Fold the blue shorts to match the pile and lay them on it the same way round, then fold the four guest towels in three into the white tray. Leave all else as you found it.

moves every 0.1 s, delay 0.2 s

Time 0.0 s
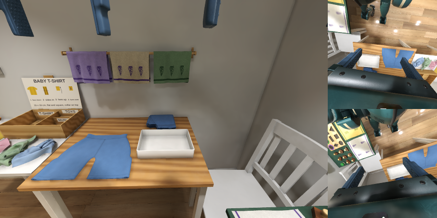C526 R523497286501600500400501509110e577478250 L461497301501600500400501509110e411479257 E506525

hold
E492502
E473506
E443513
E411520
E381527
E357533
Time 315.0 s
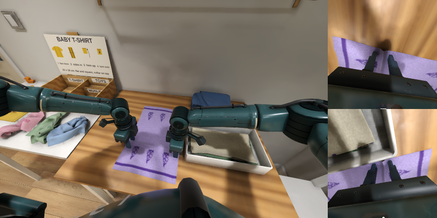C542 R509630322500600501478501403033e577554297 L457631333500600500522500598033e394544306 E510542

hold
hold
hold
R501502500500500500494 L500503500500500500493
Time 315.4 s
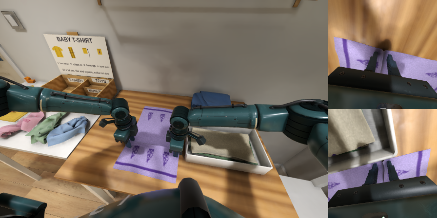C542 R509630322500600500478500402027e577554297 L457631333500600500522500598027e394544306 E510542

hold
hold
hold
R500502500500500500493 L499503500500500500494
hold
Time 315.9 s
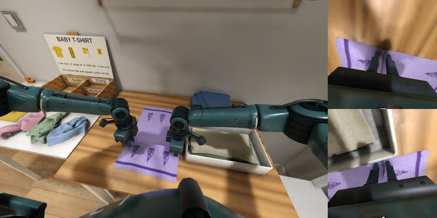C542 R509630322500600500478500402021e577554297 L457631333500600500522500598020e394544306 E510542

hold
hold
R500502500499500499493 L499503500499500500493
R500502500499500499493 L499503500499500500493
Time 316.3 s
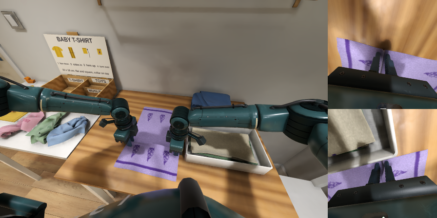C542 R509630322500600501478500402014e577554297 L457631333500600500522500598015e394544306 E510542

R501502500500500500500
L500503500500500500495
hold
hold
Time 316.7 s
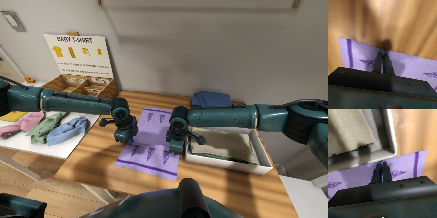C542 R509630321500600500478500402006e577554297 L457631333500600500522500598002e394544306 E510542

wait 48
R501501501 L499501499
R501499501 L499500499
R501497500500500500495 L499497500
R500493500 L500493500500499500500
R500485501501499500500 L500486501501499500500
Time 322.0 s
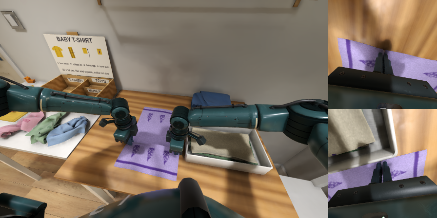C542 R509630321500600500478500402005e577553297 L457631333500600500522500598002e394544305 E510542

R500478502502499499500 L500479502503499499500
R501470503503500499500 L501470503503500499500
R501462505503500499500e504475501 L500463503503500500500e493482494
R501459505503500499500 L501459503503500500500e494480494
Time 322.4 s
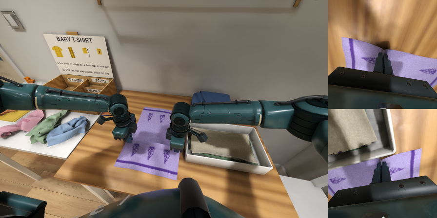C542 R509623322501600502479502402003e578549297 L457624333501600502521497598002e391540304 E510542

R500458504503499499500 L500458503503499499500e493482492
R500459504505499499500 L500458504505499499500
R501459504506499499500 L501459503506500499500
R502458505507500498500 L502459503507500499500
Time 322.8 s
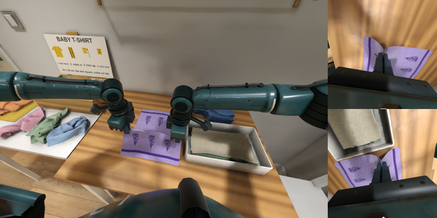C542 R510606324501600507480508402003e580538297 L457606335502600507520493598002e389533300 E510542

R502458504507500498500 L502459503507499499500
R502458504507500498500 L501458503507499499500
R503458504507499499500e502474494 L501458503507499498500e496484491
R503459503507499499500e502474493 L502459502507500498500
